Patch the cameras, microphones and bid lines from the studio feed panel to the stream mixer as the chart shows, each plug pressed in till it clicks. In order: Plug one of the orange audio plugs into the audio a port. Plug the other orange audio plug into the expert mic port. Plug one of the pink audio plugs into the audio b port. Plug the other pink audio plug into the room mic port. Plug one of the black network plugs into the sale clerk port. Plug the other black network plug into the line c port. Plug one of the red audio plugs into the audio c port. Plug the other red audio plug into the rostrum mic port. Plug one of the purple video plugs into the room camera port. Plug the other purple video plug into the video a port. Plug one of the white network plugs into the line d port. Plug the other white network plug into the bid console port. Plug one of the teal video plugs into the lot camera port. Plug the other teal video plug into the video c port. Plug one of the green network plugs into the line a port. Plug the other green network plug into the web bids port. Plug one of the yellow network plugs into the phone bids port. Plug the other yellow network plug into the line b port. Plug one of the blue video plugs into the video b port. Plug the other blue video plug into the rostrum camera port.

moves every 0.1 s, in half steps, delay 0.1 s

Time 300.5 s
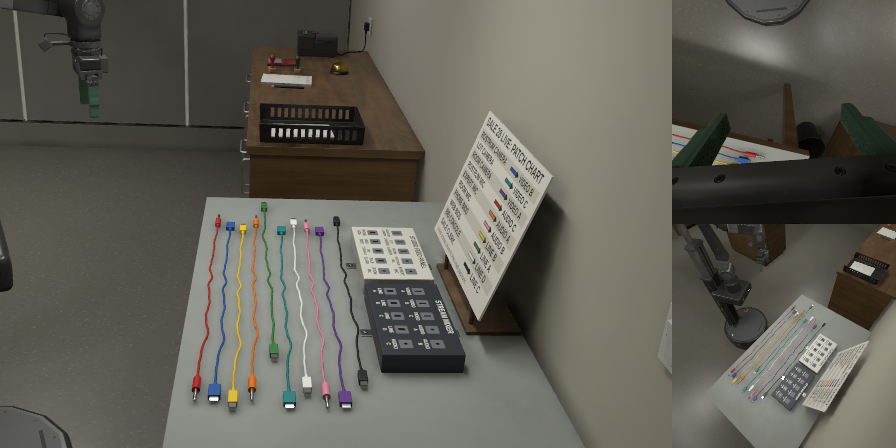C523 R361629709500600500456500590110e290541658

hold
B502498499
B507494495
B515488490
B523482485
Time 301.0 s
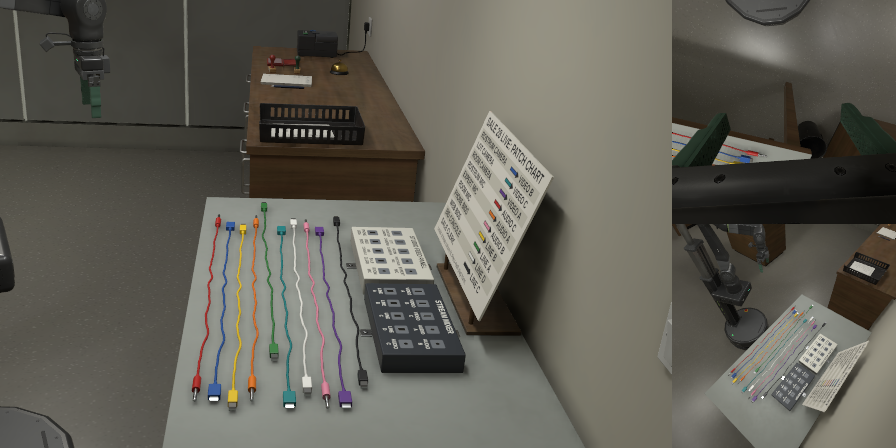C523 R363629707500600500457500590110e291541657

B530476481
B536471477
B541466473
B545463470
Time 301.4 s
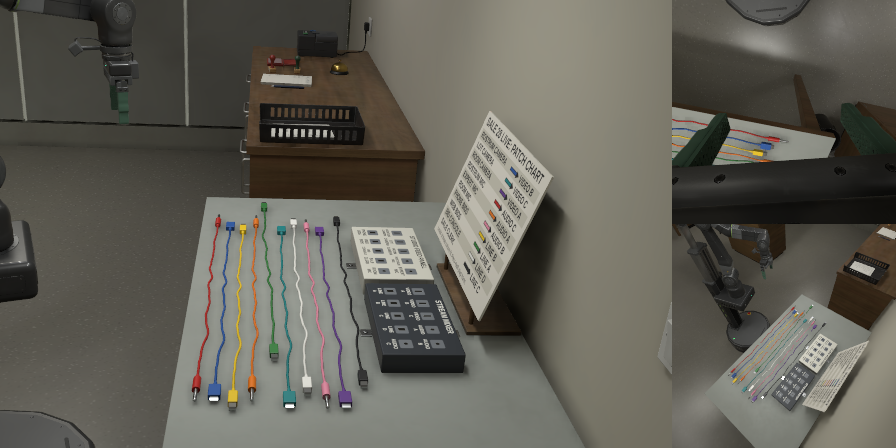C523 R384629698500600500462500593110e307541653

B548460467
B551457465
B552456465
B553456465
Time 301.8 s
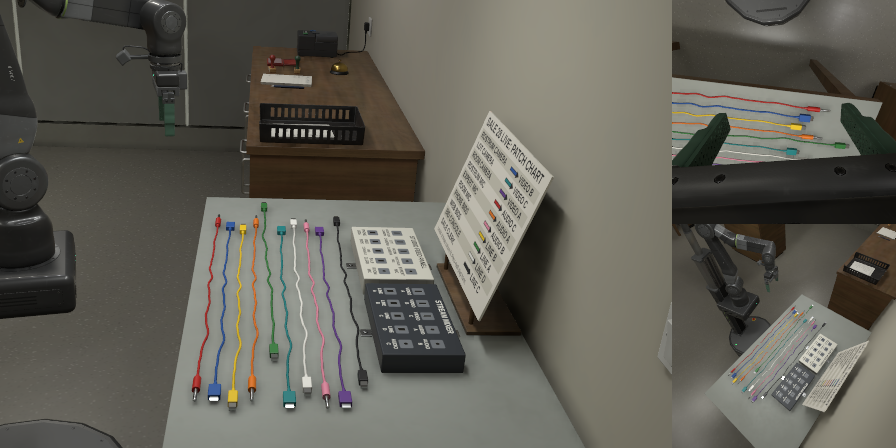C523 R415629680500600500472500596110e333541643

B552456465
B551457466
B548460468
B544464470
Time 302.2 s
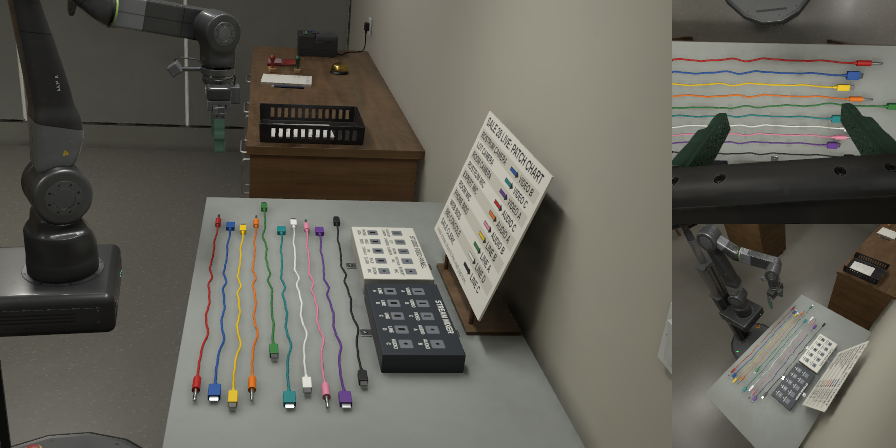C523 R445629658500600500482500598110e360541630

B539467473
B534472477
B528477482
B521483486
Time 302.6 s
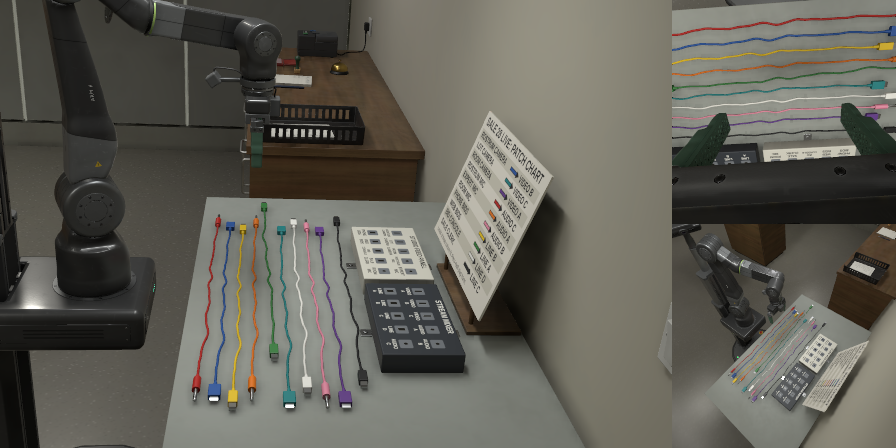C523 R465629640500600500490500599110e379541618

B514489491
B507495496
hold
hold
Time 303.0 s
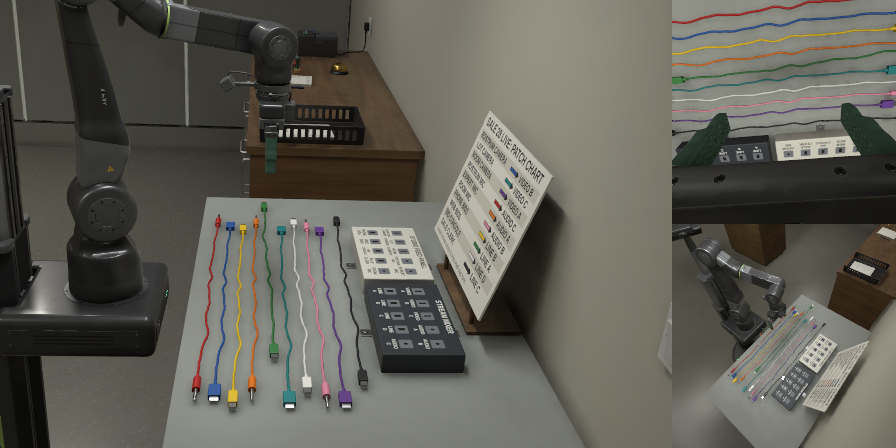C523 R471629635500600500492500600110e386541613

hold
hold
E501500
E514503
E541510
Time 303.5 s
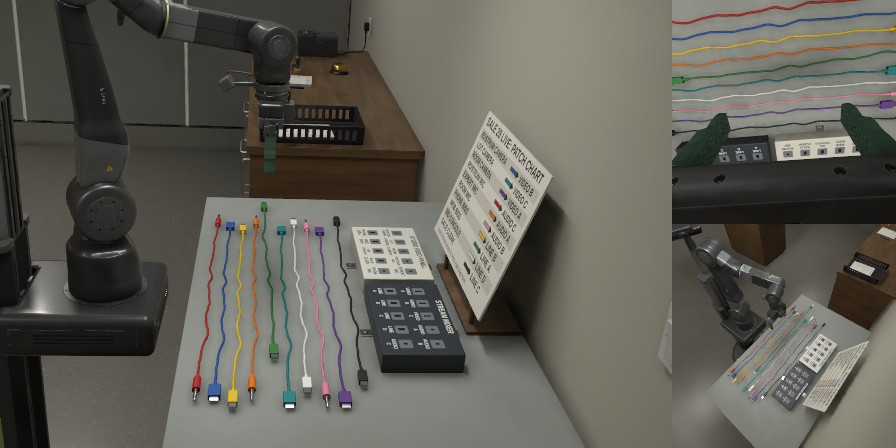C523 R471629635500600500492500600110e386541613

E571517
E588522
E585521
E560515
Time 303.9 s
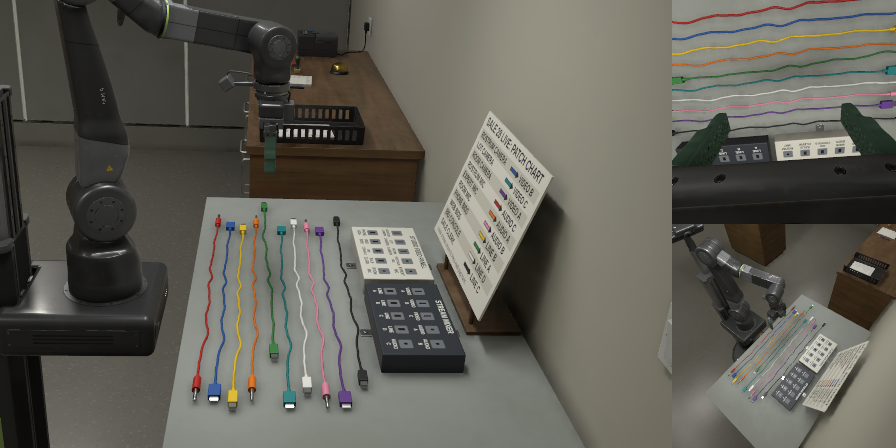C523 R471629635500600500492500600110e386541613

hold
hold
hold
hold
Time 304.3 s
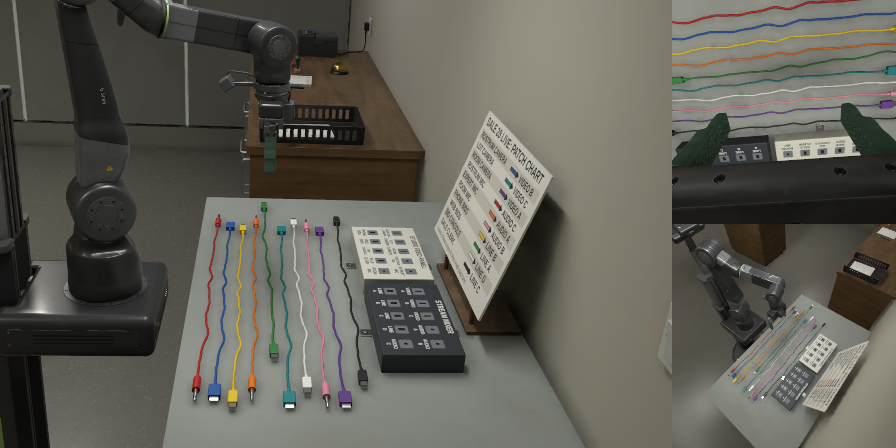C523 R471629635500600500492500600110e386541613

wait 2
R501498514501504494500
R501496534501510488500
R501490564500518476500
R500486588499526466500
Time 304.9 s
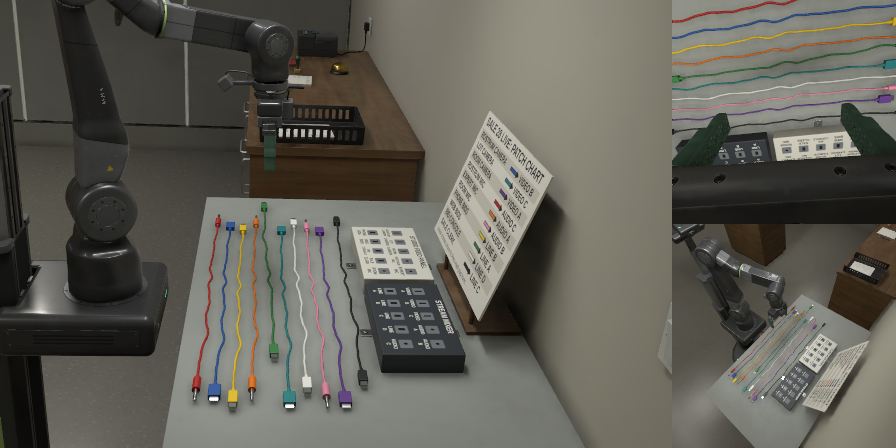C523 R471629639504600500495500600110e385541612

R501484604497530460500
R503484611496532457500
R502484613494534457500
R502482613492534457500
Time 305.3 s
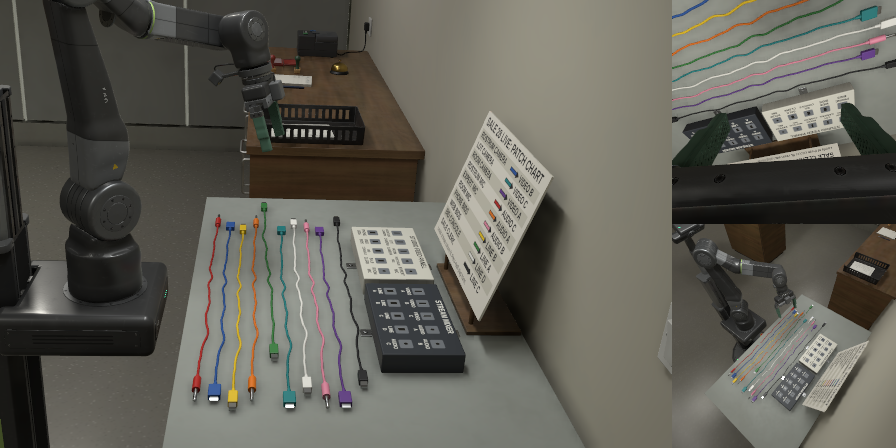C523 R472625660531595493517502598110e386541609

R501482606489530459500
R500484596489528463500
R500488570492520473500
R500492542495512484500
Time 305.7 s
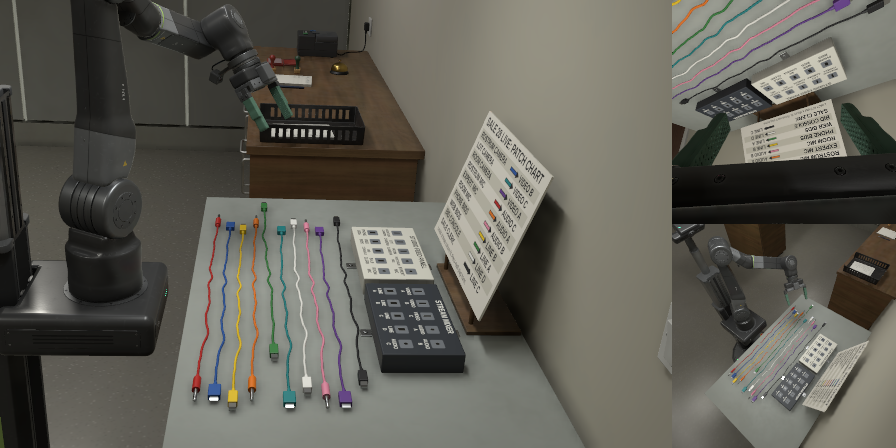C523 R472622682554580475540501591110e395541625

R501494514497506492500
R500498502
hold
hold
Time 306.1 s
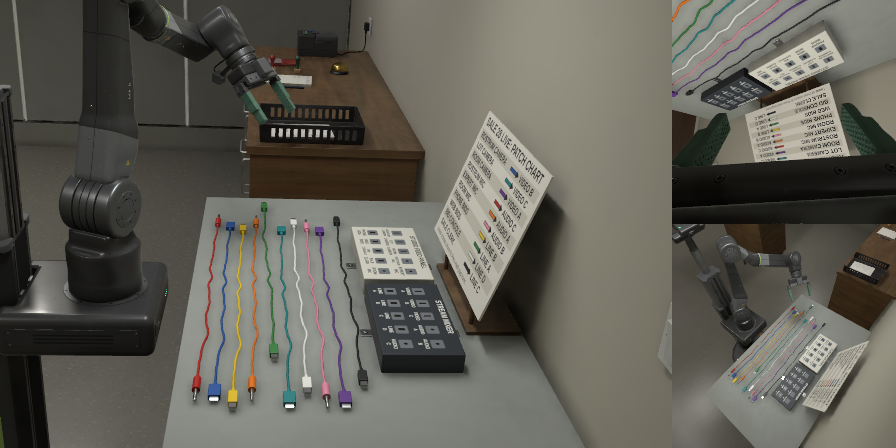C523 R472621688559575470546500589110e397542632

hold
hold
R500498496
R501498494
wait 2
